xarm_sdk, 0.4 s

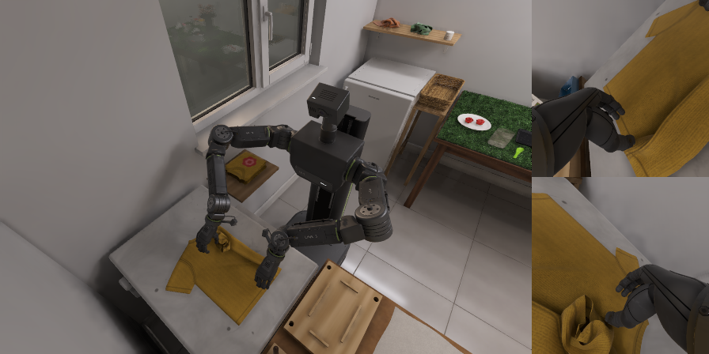R 628 -158 896, -3 0 -100, 100 -1 -3, 36, tips 13 15 105, 18 63 105, 3 64 105, -10 64 102, -23 66 91. L 587 88 887, -3 0 -100, -100 1 3, 36, tips 12 -15 104, 18 -64 105, 3 -64 105, -11 -64 102, -23 -66 92. Base. Camera 876 364 1843, -52 -45 -72, -63 77 -3
right.set_servo_cartesian([628.3, -158.5, 895.6, -178.1, 0.0, 89.6])
right.set_gripper_position(379)
right.move_thumb(12.7, 15.1, 104.8)
right.move_index(17.7, 63.3, 105.3)
right.move_middle(3.2, 63.9, 105.3)
right.move_ring(-10.5, 64.2, 101.8)
right.move_little(-23.3, 65.7, 91.3)
left.set_servo_cartesian([587.5, 88.0, 886.7, 178.0, 0.0, -90.5])
left.set_gripper_position(383)
left.move_thumb(12.3, -15.0, 104.3)
left.move_index(17.7, -63.8, 105.2)
left.move_middle(3.4, -64.1, 105.5)
left.move_ring(-10.6, -63.9, 101.9)
left.move_little(-23.3, -65.6, 91.9)
base.move(0.0, 0.0, 0.0)

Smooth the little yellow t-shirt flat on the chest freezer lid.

right.set_servo_cartesian([597.2, -152.4, 915.3, -180.0, 0.0, 90.3])
right.set_gripper_position(322)
right.move_thumb(12.2, 17.1, 104.7)
right.move_index(17.7, 60.4, 105.3)
right.move_middle(3.2, 61.5, 105.3)
right.move_ring(-10.5, 61.2, 101.9)
right.move_little(-23.3, 62.7, 91.3)
left.set_servo_cartesian([572.3, 87.9, 895.8, 179.7, -0.2, -89.6])
left.set_gripper_position(286)
left.move_thumb(12.7, -19.9, 104.3)
left.move_index(17.7, -60.8, 105.2)
left.move_middle(3.4, -60.2, 105.5)
left.move_ring(-10.6, -59.4, 101.9)
left.move_little(-23.3, -61.2, 91.9)
